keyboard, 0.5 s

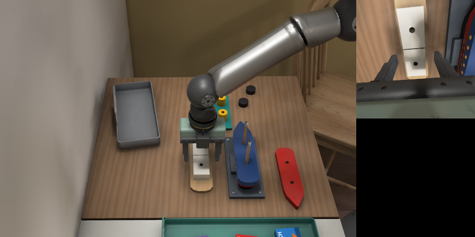R 47 880 779, 0 100 0, 100 0 0, 70. Base. Camera 929, -1 69 72, 100 2 0

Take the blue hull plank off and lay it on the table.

> d38 r97 s24
